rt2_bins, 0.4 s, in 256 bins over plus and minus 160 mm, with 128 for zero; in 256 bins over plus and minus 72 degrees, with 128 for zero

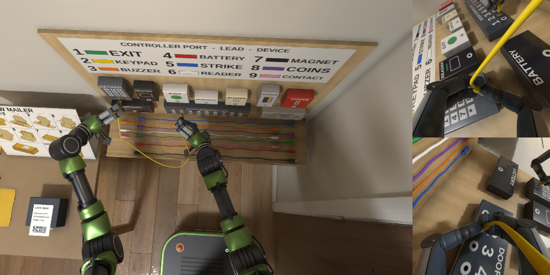R 717 102 121, 73 68 -4, -33 40 86, 0, tips 0 -6 126, 12 4 129, -12 13 132. L 718 294 260, 67 -74 -7, 35 39 -85, 0, tips 0 7 126, 12 -4 129, -12 -12 131. Base. Camera 394 -37 1268, 22 3 -98, 5 -100 -2

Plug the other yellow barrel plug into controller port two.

0 134 127 127 128 128 128 255 128 128 128 128 128 128 128 128 128 134 128 127 128 128 128 255 128 128 128 128 128 128 128 128 128 128 128 128
